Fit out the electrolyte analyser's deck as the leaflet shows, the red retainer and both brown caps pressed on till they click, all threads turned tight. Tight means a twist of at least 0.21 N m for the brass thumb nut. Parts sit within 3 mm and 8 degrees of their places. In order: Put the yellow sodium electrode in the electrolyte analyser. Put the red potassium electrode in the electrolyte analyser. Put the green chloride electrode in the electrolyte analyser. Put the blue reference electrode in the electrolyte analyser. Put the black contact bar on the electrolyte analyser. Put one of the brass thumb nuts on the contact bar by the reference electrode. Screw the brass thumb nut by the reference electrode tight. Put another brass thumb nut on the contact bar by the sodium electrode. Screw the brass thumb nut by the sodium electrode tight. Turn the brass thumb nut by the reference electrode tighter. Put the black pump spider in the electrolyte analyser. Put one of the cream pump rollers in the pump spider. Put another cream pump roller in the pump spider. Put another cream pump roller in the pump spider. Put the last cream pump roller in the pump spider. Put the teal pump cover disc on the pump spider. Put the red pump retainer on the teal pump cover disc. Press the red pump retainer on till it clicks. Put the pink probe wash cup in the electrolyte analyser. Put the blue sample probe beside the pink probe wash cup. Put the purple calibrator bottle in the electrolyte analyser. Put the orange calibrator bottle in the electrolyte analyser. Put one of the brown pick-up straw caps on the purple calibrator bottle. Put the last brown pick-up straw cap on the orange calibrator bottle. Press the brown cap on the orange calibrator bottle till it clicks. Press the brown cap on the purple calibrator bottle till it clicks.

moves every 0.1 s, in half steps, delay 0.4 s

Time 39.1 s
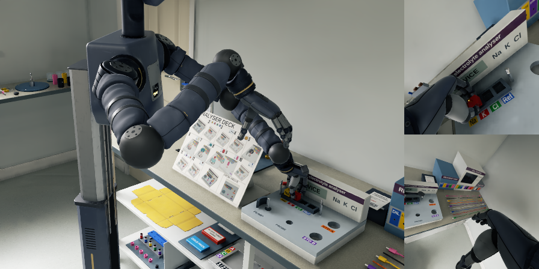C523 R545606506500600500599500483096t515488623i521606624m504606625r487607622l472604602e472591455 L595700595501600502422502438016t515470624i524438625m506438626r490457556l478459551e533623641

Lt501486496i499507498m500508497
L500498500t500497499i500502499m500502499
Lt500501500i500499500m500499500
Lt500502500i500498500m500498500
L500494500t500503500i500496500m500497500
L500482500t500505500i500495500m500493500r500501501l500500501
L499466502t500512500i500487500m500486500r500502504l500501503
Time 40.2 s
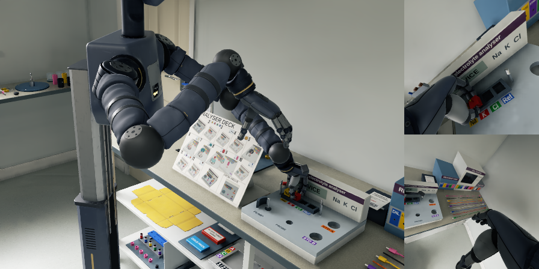C523 R545606506500600500599500483096t515488623i521606624m504606625r487607622l472604602e472591455 L596699595501600502422502438025t515474625i524433625m506434626r490457556l478459551e533622641

L483422583r500500502l500500502e500464597
L479448606499496502500r500500502e485472611
L476472621499496502500r500500502l501500502e471480614
L474490625499494502500e462482610
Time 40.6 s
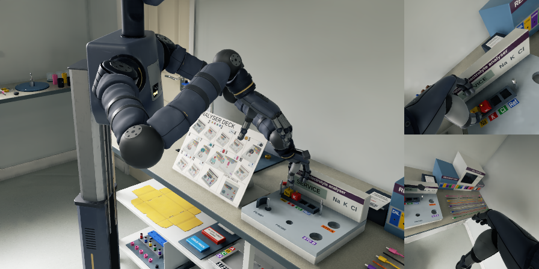C523 R545606506500600500599500483096t515488623i521606624m504606625r487607622l472604602e472591455 L595684597501600502422502438046t515484625i524423625m506422626r490459562l478460556e536616649

L472504623r500501501l501500501e454482604
L472510623500494500500r500501501l500501501
L473516622500494500500
L473520622499494502500
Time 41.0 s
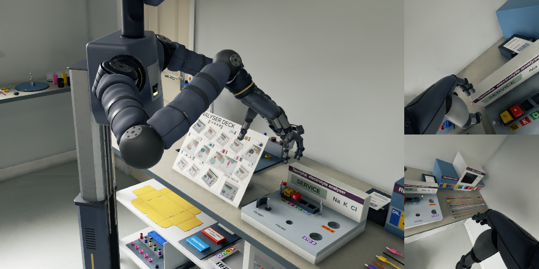C523 R545606506500600500599500483096t515488623i521606624m504606625r487607622l472604602e472591455 L591672618501600501423502436046t515484625i524423625m506422625r490459565l478460558e533610671

L475522623501494503500
L475522623500494500500e442470564
L473522622500494500500
L473522622500494500500
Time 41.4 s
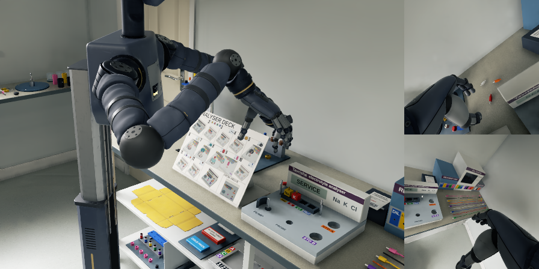C523 R545606506500600500599500483096t515488623i521606624m504606625r487607622l472604602e472592455 L585673644501600501426501433046t515484625i524423625m506422625r490460566l478461560e522606692

L473524622500494500500
L476522621500494500500
L476522621
L473522622500496500500
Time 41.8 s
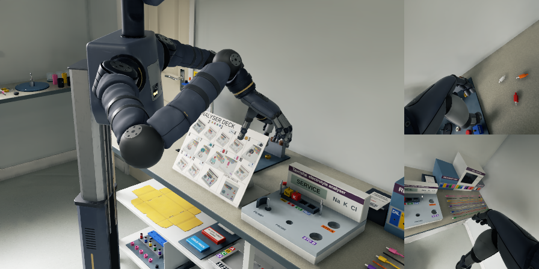C523 R545606507500600500599500483096t515488623i521606624m504606625r487607622l472604602e472591455 L579678670500600501429501429047t515484625i524423625m506422625r490460566l478461560e509601707

L473524622500494500500
L474528617500494500500
L478544604
L480558586500498500500
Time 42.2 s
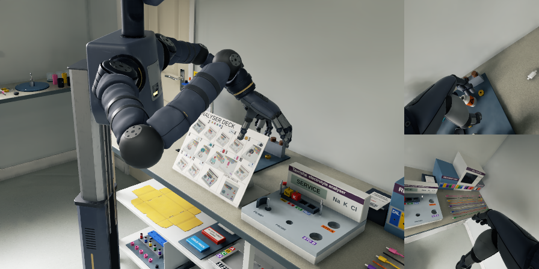C523 R545606506500600500599500483096t515488623i521606624m504606625r487607622l472604602e472591455 L574683696500600501432500427047t515484625i524423625m506422625r490460566l478461560e497595715

L486560560
L492552540500498500500e517520490
L495538521
L499522509
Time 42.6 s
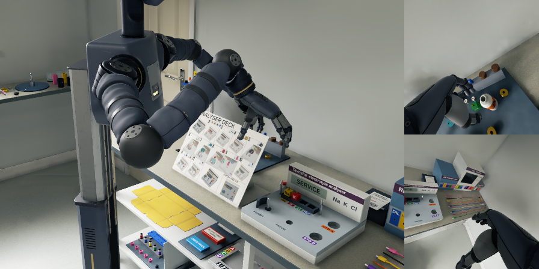C523 R545606506500600500599500483096t515488623i521606624m504606625r487607622l472604602e472591455 L569690721500600500434500425046t515484625i524423625m506422625r490460566l478461560e490592719

hold
hold
hold
hold
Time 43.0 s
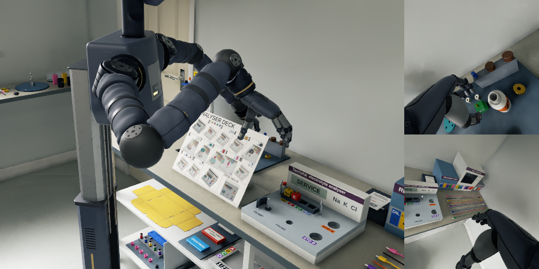C523 R545606507500600500599500483096t515488623i521606624m504606625r487607622l472604602e472591455 L567701731500600500435499424046t515484625i524423625m506422625r490460566l478461560e493596717

L498512499500498500500t500495500i500505500m500504500
L496526499
L496534499t500495500i500505500m500504500
L496534502t500495500i500504500m500504500
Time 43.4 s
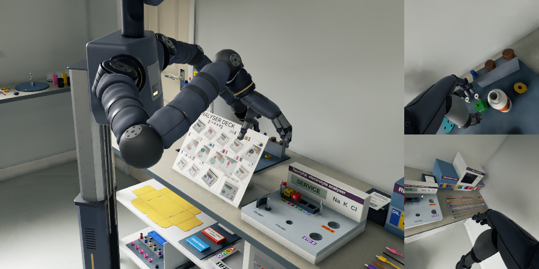C523 R545606506500600500599500483096t515488623i521606624m504606625r487607622l472604602e472591455 L566702731500600500435500424046t515484625i524423625m506422625r490460566l478461560e493597717

L498526499t500495500i500504500m500504500
L498518499t500495500i500504500m500504500
L500508500t500495500i500504500m500504500
Lt500495499i500504500m500504500
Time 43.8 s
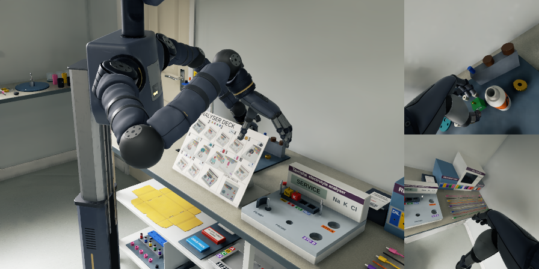C523 R545606506500600500599500483096t515488623i521606624m504606625r487607622l472604602e472591455 L566708731500600500436500423037t515479625i524428625m506427625r490460566l478461560e494600715

Lt500495499i500504500m500504500
Lt500496500i500505500m500504500
Li500505500m500504500
Lt500502500i500499500m500504500
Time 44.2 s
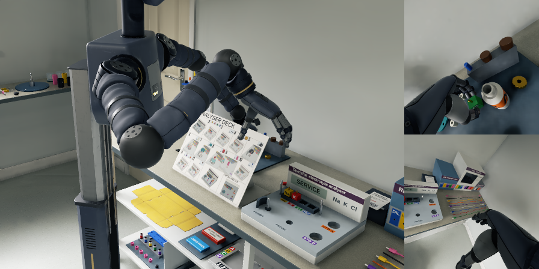C523 R545606507500600500599500483096t515488623i521606624m504606625r487607622l472604602e472591455 L565711731500600500436500423027t515474625i524433625m506431625r490460566l478461560e496603714

Lt500496499i499502499m500501500
Lt501487496i499506498m500503498r500500498l501499498
Lt502479494i499510497m500506497r500500497
Lt502478493i498511497m500509496l501500497
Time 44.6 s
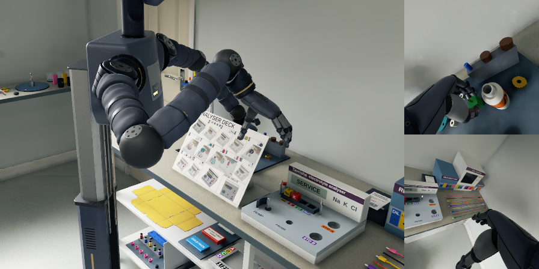C523 R545606506500600500599500483096t515488623i521606624m504606625r487607622l472604602e472591455 L565711731500600500436500423020t515471625i524437626m506436625r490460566l478461560e496603714

L500498500t502480493r500500497l501500497
L500486500i498512496r500500497
L501470498r500500497l500500498
L503448492r500500497l500500498
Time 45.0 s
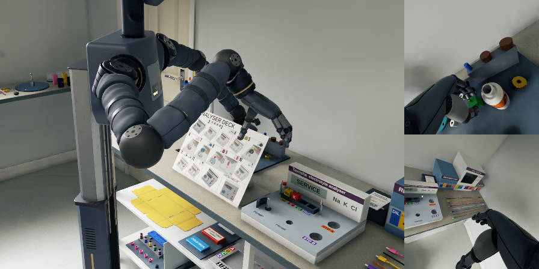C523 R545606506500600500599500483096t515488623i521606624m504606625r487607622l472604602e472591455 L565711731500600500436500423017t515469624i524437625m507436625r490460564l479460558e496603714

L503430481
L509406470500498500500t503481493r500499497l500499498
L514394454
L521408427
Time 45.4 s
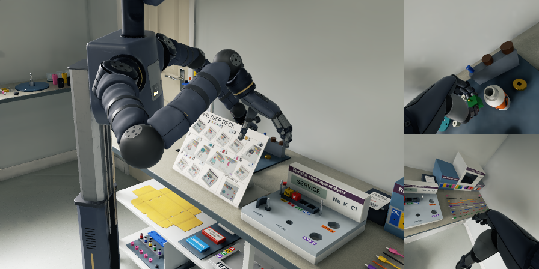C523 R545606507500600500599500483096t515488623i521606624m504606625r487607622l472604602e472591455 L566707731500600500436500423017t514469624i524438625m507436625r490460561l479461555e495601715

L527434403500500500500r500499499l500499498
L535458384
L538472376e554524474
L539478374r499499499e564526466
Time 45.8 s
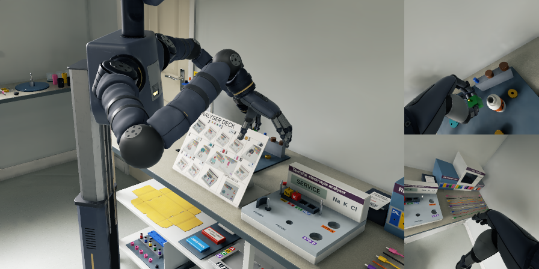C523 R545606507500600500599500483096t515488623i521606624m504606625r487607622l472604602e472591455 L568689725500600500436500423017t515469624i524438625m507436625r490459558l478460553e489591719

L539478374500498500500
L535478374
L535476374
L536476375
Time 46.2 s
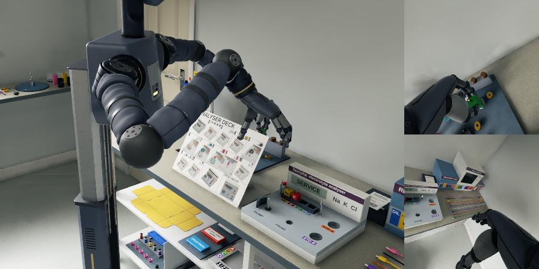C523 R545606507500600500599500483096t515488623i521606624m504606625r487607622l472604602e472591455 L575678698500600500437500423017t515469624i524438625m507436625r490459557l478459551e495593717

L538478376501498498500e574526427
L533480387e569516426
L527482403
L521486427
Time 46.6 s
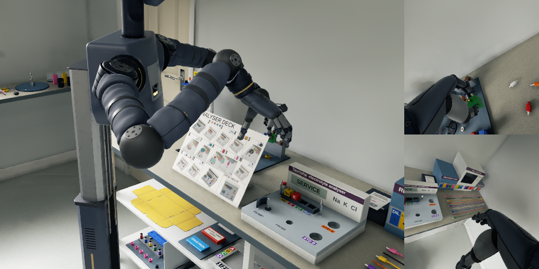C523 R545606507500600500599500483096t515488623i521606624m504606625r487607622l472604602e472591455 L583673671500600500437500422017t515469624i524438625m507436625r490458556l478459551e509600707

L514490447
L506494473t504481494m499510496r500499499
L503498492500500500500
hold
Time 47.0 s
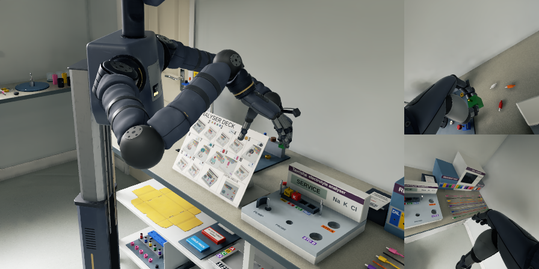C523 R545606506500600500599500483096t515488623i521606624m504606625r487607622l472604602e472592455 L589669651501600501438501422017t515469624i524438625m507436625r490458556l478459551e523604692

hold
B500500499
B500500489
B500500471
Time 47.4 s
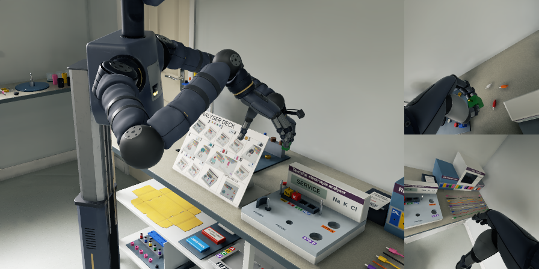C523 R545606506500600500599500483096t515488623i521606624m504606625r487607622l472604602e472591455 L591668643501600501438501421017t516469624i524438625m507437625r490457556l478459551e527605687

R498500496 L499498497 B500500454
L500498493 B500500449
B500500456
B500500472
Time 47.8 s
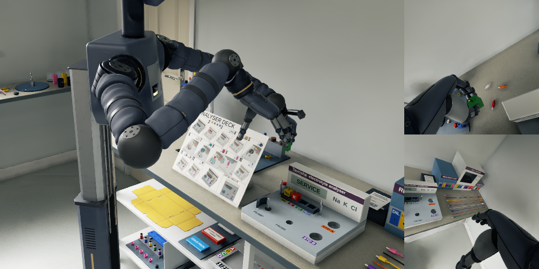C523 R543606505500600500598500481096t515488623i521606624m504606625r487607622l472604602e471592454 L592668641501600501437501423017t516469624i524438625m507438625r490457556l478459551e528605686

L499500506
R504498511 L501502512
hold
Lt502480494m499508497
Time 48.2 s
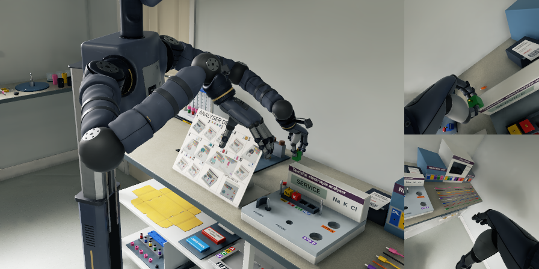C523 R530606489500600500595500468096t515488623i521606624m504606625r487607622l472604602e452591451 L598668618501600501427502432017t516469624i524438625m507438625r490457556l478459551e540605672

hold
hold
hold
L499500502
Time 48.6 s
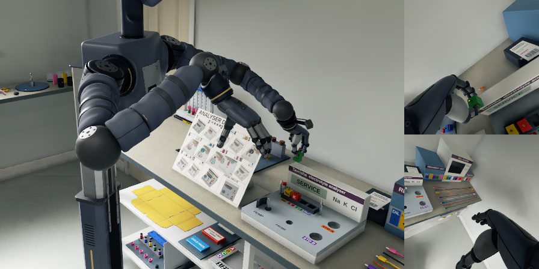C523 R530606491500600500595500468096t515488623i521606624m504606625r487607622l472604602e450592451 L598668619501600501426501432017t516469624i524438625m507438625r490457556l478459551e541605671

hold
hold
L500494485
L503492466
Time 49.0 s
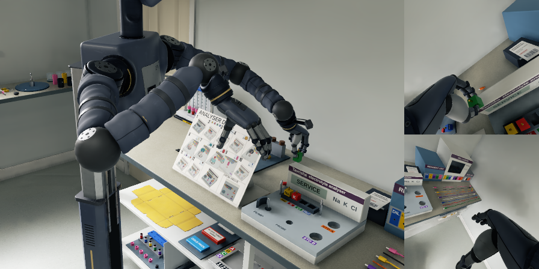C523 R530606490500600500595500468096t515488623i521606624m504606625r487607622l472604602e450592451 L598668618501600501426502433017t516469624i524438625m506437625r490457556l478459551e541605671

L506504443
L508522426t501480493
L508546416
L511564415
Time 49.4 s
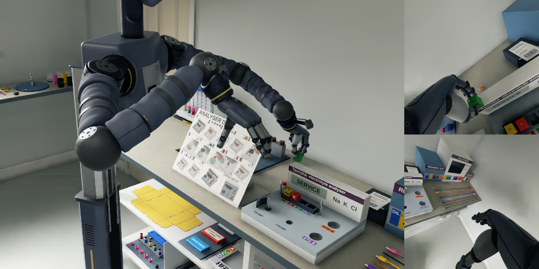C523 R530606490500600500595500468096t515488623i521606624m504606625r487607622l472604602e450592451 L598667616501600501426501433017t516469624i524438625m506437625r490457556l478459551e542605670

L508576422501498498500e502534406
L506578434e496530414
L504570458
L501558478
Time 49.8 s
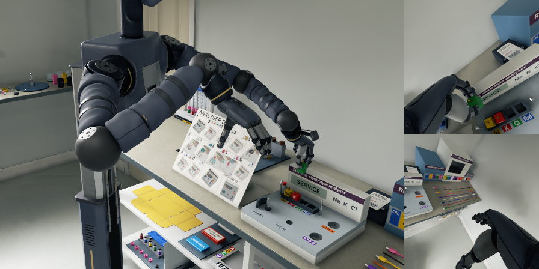C523 R530606490500600500595500468096t515488623i521606624m504606625r487607622l472604602e450592451 L600672603501600501426501432017t515469624i524438625m506437625r490457556l478459551e545610656

L501542494
L501526498
hold
hold
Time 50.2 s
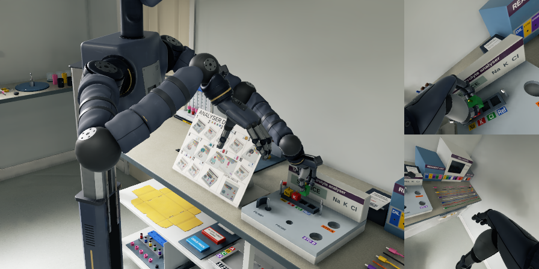C523 R530606490500600500595500468096t515488623i521606624m504606625r487607622l472604602e450592451 L601690588501600502427502432017t515469624i524438625m506437625r490457556l478459551e544617639

hold
hold
L499500502
L499502502498500499500
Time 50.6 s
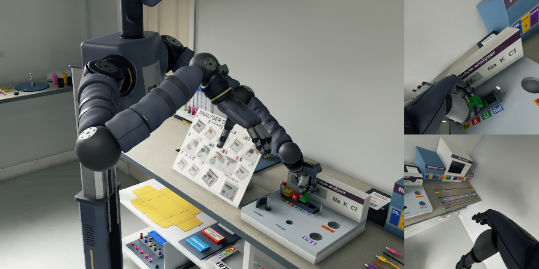C523 R530606490500600500595500468096t515488623i521606624m504606625r487607622l472604602e450592451 L601695588501600501427502432017t515469624i524438625m506437625r490457556l478459551e543620635

L501504503
L502506501
L500510500
L498512499
L500512500
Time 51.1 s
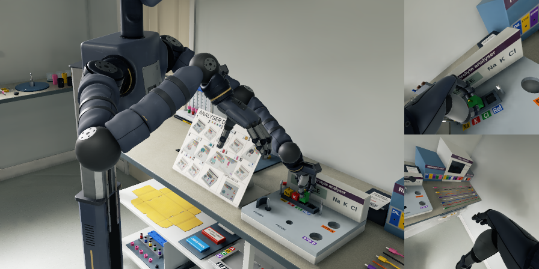C523 R530606490500600500595500468096t515488623i521606624m504606625r487607622l472604602e450592451 L601695588502600501427502432017t515469624i524438625m506437625r490457556l478459551e542620636

L500510500
L499512502
L499512502
L500510500
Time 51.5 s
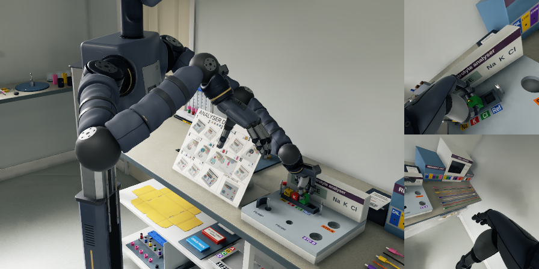C523 R530606490500600500595500468096t515488623i521606624m504606625r487607622l472604602e450592451 L601697588502600501427502432017t515469624i524438625m506437625r490457556l478459551e542620635

L500506500
L500504500
hold
hold
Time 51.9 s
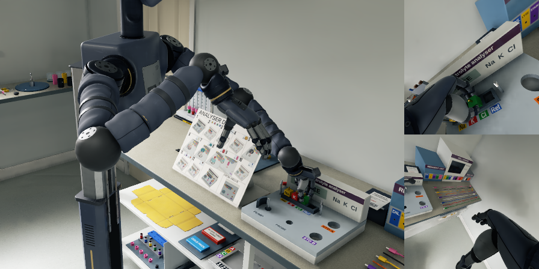C523 R530606490500600500595500468096t515488623i521606624m504606625r487607622l472604602e450592451 L601699588502600501427502432017t515469624i524438625m506437625r490457556l478459551e541622634

hold
Lt501489497i499506498m500505498
L500498500t500499500i500501500m500501500
L500496500t500501500i500499500m500499500
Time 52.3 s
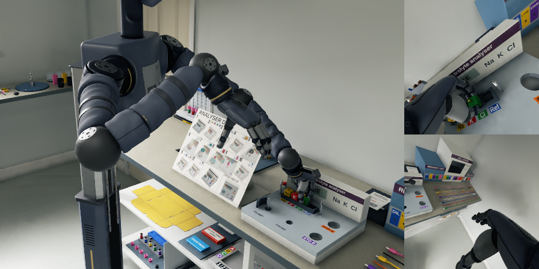C523 R530606490500600500595500468096t515488623i521606624m504606625r487607622l472604602e450592451 L601700588502600501427502432017t515469624i524438625m506437625r490457556l478459551e541622633

L500494500t500502500i500497500m500497500
L500486500t500503500i500496500m500496500
L499472502t500507500i500493500m500493500r500501502l500501501
L499448502t500512500i500488500m500489500r500501504l500501503
L497430505r500503504l501502506e519466531
L488412525501492503500r500501505
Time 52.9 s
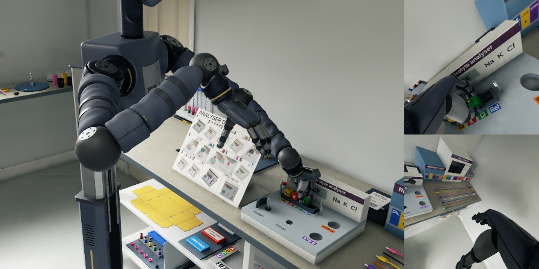C523 R530606490500600500595500468096t515488623i521606624m504606625r487607622l472604602e450592451 L601700588502600501427502432021t515472625i524436625m506435625r490457556l478459551e541622634

L476406553503480503500m500498500
L464412578504468506500t501500500r500500502l500500502
L456424594505458509500r500500502l500500502
L456434601505452509500r500500502e499468568
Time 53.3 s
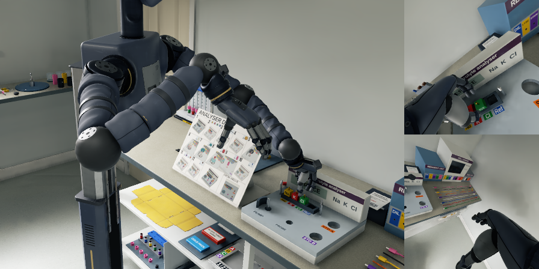C523 R530606490500600500595500468096t515488623i521606624m504606625r487607622l472604602e450592451 L601690588502600500427502432042t514482625i524425625m506425625r490459559l478460554e544618638

L456440599504448511500r500500502l501500502e503448565
L458444595504448511500r500500502e504436562
L457454593503448512500r500500502e502430558
L458492591503448512500e496440551
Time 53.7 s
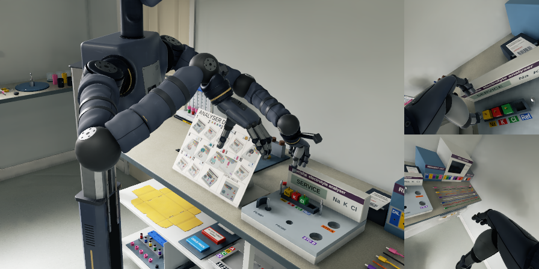C523 R530606490500600500595500468096t515488623i521606624m504606625r487607622l472604602e450592451 L594671603498600503443501418046t515484624i524423625m506423625r490460563l478461558e545611652

L461530590503446512500e491458544
L461556590500446513500e485480542
L462564591499448513500e476500546
L462570592498448510500e472516546
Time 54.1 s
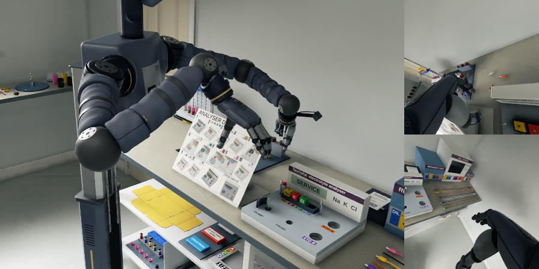C523 R530606490500600500595500468096t515488623i521606624m504606625r487607622l472604602e450592451 L585660623491600503476500403046t515484624i524423625m506423625r490460565l479461560e545599666

L458572595498450510500
L455572596496450509500
L455574598496452509500
L457574593497458507500
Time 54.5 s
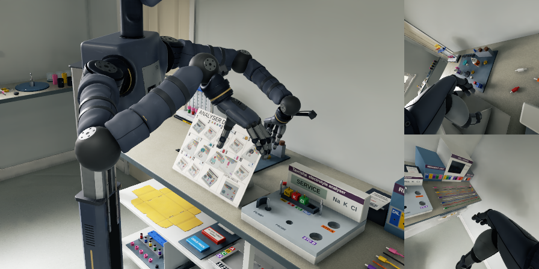C523 R530606490500600500595500468096t515488623i521606624m504606625r487607622l472604602e450592451 L576669642482598497515500401046t515484624i524423625m506423625r490460566l479461560e542594676

L461572583495464506500
L470566565496474505500
L479556545499484502500
L489542524500492500500
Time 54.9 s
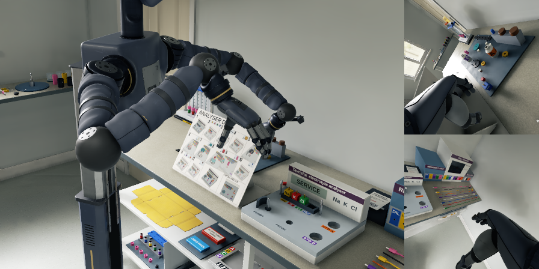C523 R530606490500600500595500468096t515488623i521606624m504606625r487607622l472604602e450592451 L567685662478597487550500413046t515484624i524423625m506423625r490460566l479461560e534599686

L494526508
L497512501
L500504500500500500500
hold
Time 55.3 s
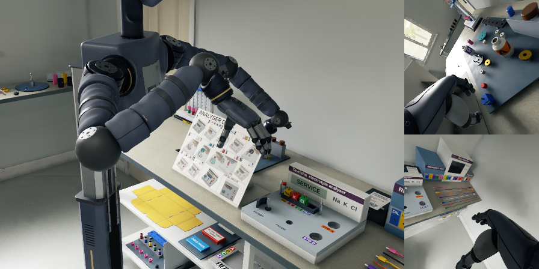C523 R530606490500600500595500468096t515488623i521606624m504606625r487607622l472604602e450592451 L560699676478596480566500425046t515484624i524423625m506423625r490460566l479461560e529604690

hold
L497512503t500496500i500504500m500504500
L496524505t500495500i500505500m500505500
L497532503t500495500i500505500m500505500
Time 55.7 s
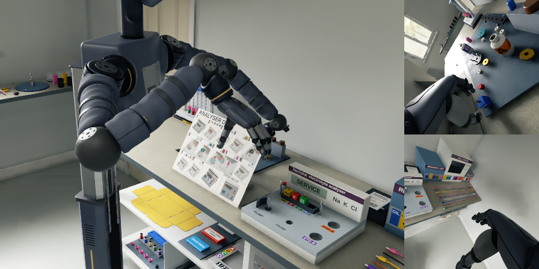C523 R530606490500600500595500468096t515488623i521606624m504606625r487607622l472604602e450592451 L559703677478596480568500426046t515484624i524423625m506423625r490460566l479461560e529606689

L500532500t500496500i500505500m500505500
L499526502t500496500i500505500m500505500
L500516500t500496500i500505500m500505500
Lt500496500i500505500m500505500
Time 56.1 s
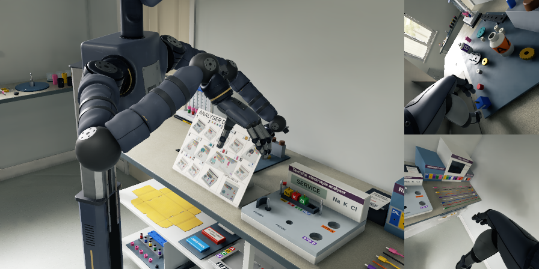C523 R530606490500600500595500468096t515488623i521606624m504606625r487607622l472604602e450592451 L559705678478595480568500426040t515481625i524426625m506426625r490460566l479461560e529608688

L498502499t500495500i500505500m500505500
Lt499495500i500505500m500505500
Lt499495500i500505500m500505500
Lt499500500i500505500m500505500
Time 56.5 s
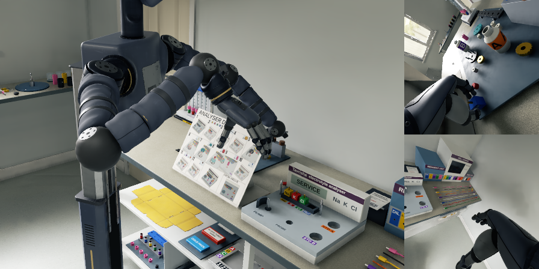C523 R530606490500600500595500468096t515488623i521606624m504606625r487607622l472604602e450592451 L559710678478595480568500426030t515477625i524431625m506431625r490460566l479461560e530611685

Lt501495498i499502499m500502499
Lt502486496i499505498m500504497r500500498l500500498
Lt502477493i498507497m500507496r500500497
Lt502477493i498510497m500509496l501500497
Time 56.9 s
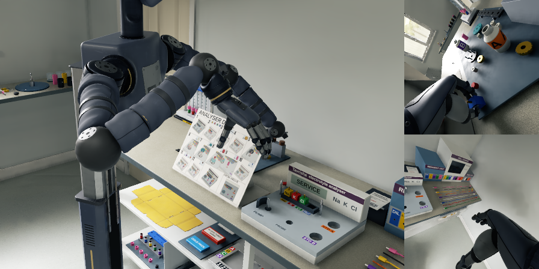C523 R530606490500600500595500468096t515488623i521606624m504606625r487607622l472604602e450592451 L559711678478595480568500426020t515472625i524438626m506437626r490460566l479461560e530611685

Lm499510496r500500497
L500498500t502479493i499511496r500500497l501499497
L500486500
L503472499500502500500r500500497l500500498
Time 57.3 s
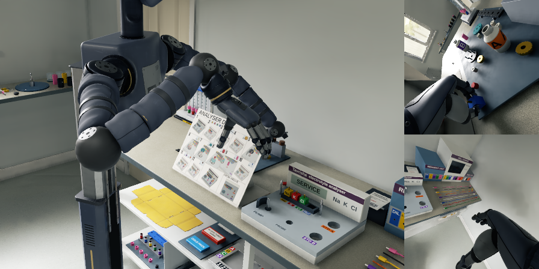C523 R530606490500600500595500468096t515488623i521606624m504606625r487607622l472604602e450592451 L559711678478595480568500426017t515470624i524438625m506438625r490460564l479461558e530611685

L516454490500508500500l500500498
L532440478500516500500r500499497l500500498
L553432463502530501500
L567432450502544501500r500499498l500499498
